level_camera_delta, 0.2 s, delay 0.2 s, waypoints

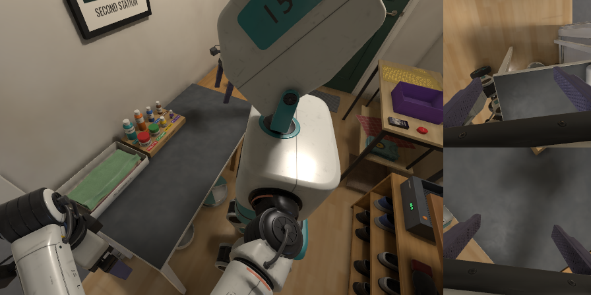R 26 550 831, -17 98 -6, -31 0 95, 126. L -256 549 116, 0 100 0, -89 0 45, 126. Base. Camera 728, 4 75 66, 100 -5 0

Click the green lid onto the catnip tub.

done
